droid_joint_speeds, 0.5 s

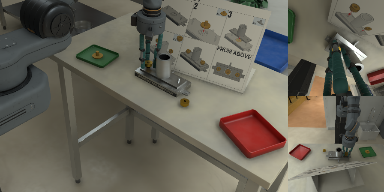R joints 1 0 49 95 -11 41 -92, 620 -10 50, 0 0 -100, 98 -18 0, 37. Torso joints 867. Base. Camera -226 -688 722, 61 50 -61, 66 -75 4

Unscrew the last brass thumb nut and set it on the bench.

[-0.36, 0.51, 0.02, -0.04, 0.02, 0.02, 2.04, 0.71, 0.001, 0.000, 0.000, 0.000]
